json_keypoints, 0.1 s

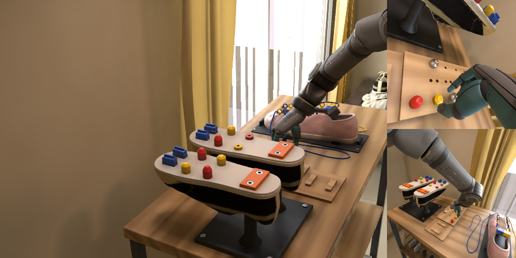R 519 -141 50, 0 0 -100, 70 71 0, 15, tips 12 20 104, 13 59 105, 5 36 62. Base. Camera 142 851 612, 50 -76 -42, -85 -53 -6
{"arm": {"points": [519.4, -141.2, 170.3, 507.1, -153.6, 50.3, 531.5, -128.8, 50.3], "thumb": [12.2, 20.2, 104.4], "index": [12.7, 58.9, 104.9], "middle": [5.2, 36.2, 61.8]}, "base": [0.0, 0.0, 0.000]}

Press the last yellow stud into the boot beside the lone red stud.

{"arm": {"points": [519.3, -140.8, 169.0, 507.2, -153.3, 49.0, 531.4, -128.7, 49.0], "thumb": [12.4, 20.3, 104.4], "index": [12.6, 58.7, 104.9], "middle": [5.2, 36.3, 62.0]}, "base": [-0.2, 0.1, 0.001]}
